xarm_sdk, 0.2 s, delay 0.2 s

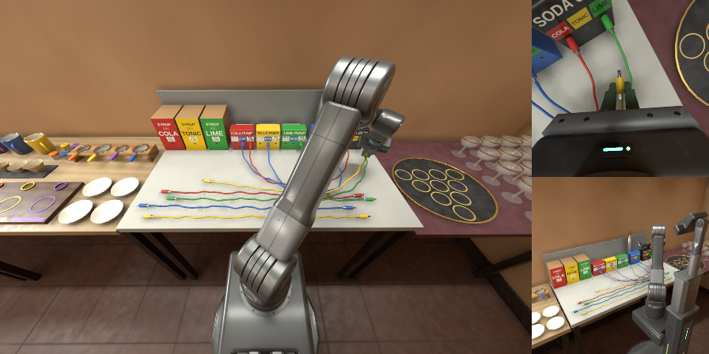R 559 -468 86, 38 -18 -91, -42 -91 0, 14. Base. Head 0 46. Camera -88 -2 600, 70 0 -72, 0 -100 0
arm.set_servo_cartesian([558.7, -468.0, 85.5, -180.0, -24.9, -24.7])
arm.set_gripper_position(109)
base.move(0.0, 0.0, 0.0)
head.move(-0.1, 45.8)

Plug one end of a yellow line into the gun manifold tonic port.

arm.set_servo_cartesian([619.2, -468.0, 72.4, -179.7, -25.3, -8.4])
arm.set_gripper_position(0)
base.move(-0.1, 0.0, 0.0)
